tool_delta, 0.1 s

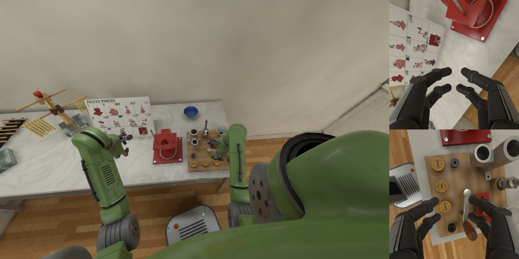R 123 694 347, -22 96 15, 6 -14 99, 56, tips 18 -36 147, 18 36 147, -18 36 147, -18 -36 147. L -367 580 317, -16 90 41, 39 44 -81, 16, tips 18 20 146, 18 -12 145, -18 -12 145, -18 12 145. Base. Camera 840, 0 81 59, 100 0 0

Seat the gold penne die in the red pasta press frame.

R514490512507493483502t500500500i500501500m500501500r500499500 L500500499501500500489t500488496i500511495m500511495r500489495 B500500500
